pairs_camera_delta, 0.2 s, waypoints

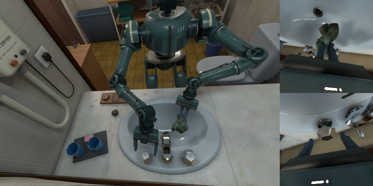R 28 285 650, -1 94 35, 96 11 -26, 88. L 241 142 747, -19 94 27, 90 28 -35, 14. Base. Camera 787, -15 -56 -81

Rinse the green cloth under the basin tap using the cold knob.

R: position x=+0 y=+17 z=+7 rotation rx=-0.1 ry=-0.2 rz=-0.3 | L: position x=-25 y=+35 z=+18 rotation rx=-0.2 ry=+0.2 rz=+0.4 grip=-7 | base forward=+0 left=+0 turn_left=+0.0
